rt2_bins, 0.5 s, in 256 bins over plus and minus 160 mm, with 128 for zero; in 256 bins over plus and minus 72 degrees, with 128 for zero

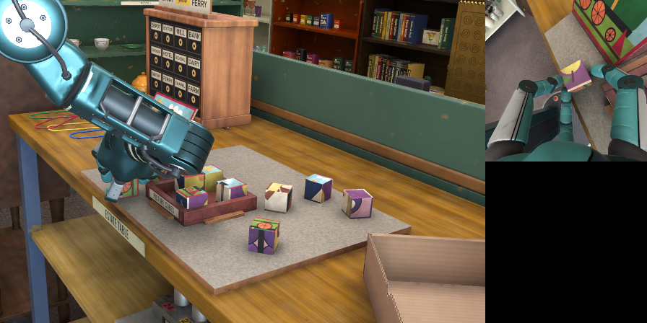R 248 230 39, -22 67 -71, 67 -42 -61, 38, tips 0 -14 152, 46 27 153, -12 7 152. Base. Camera 241 -718 406, 23 92 -33, 97 -22 4

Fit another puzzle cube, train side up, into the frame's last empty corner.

0 128 128 128 128 128 128 199 128 128 128 122 125 128 128 128 128 128 128 128
